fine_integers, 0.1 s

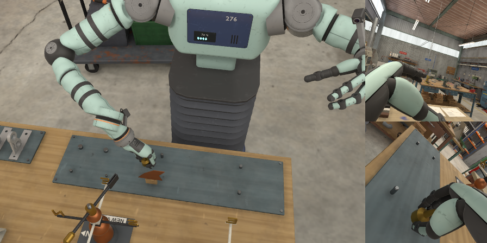R 394 -184 46, 0 0 -100, 32 95 0, 18, tips 13 23 104, 20 55 105, 5 53 105. L 506 196 565, 34 -89 -29, -88 -20 -42, 81, tips 13 10 103, 18 -89 104, 3 -89 105. Base. Camera 943 23 997, -61 -9 -79, -15 99 0
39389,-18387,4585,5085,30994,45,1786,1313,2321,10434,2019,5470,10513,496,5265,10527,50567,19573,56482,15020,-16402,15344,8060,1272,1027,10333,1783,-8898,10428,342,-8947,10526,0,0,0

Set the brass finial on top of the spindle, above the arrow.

39388,-18395,9144,5065,31017,52,314,1413,3621,10034,1919,4770,10313,496,4565,10227,50549,19590,56482,15032,-16404,15328,8060,1269,1025,10334,1785,-8896,10429,342,-8945,10527,0,2,4
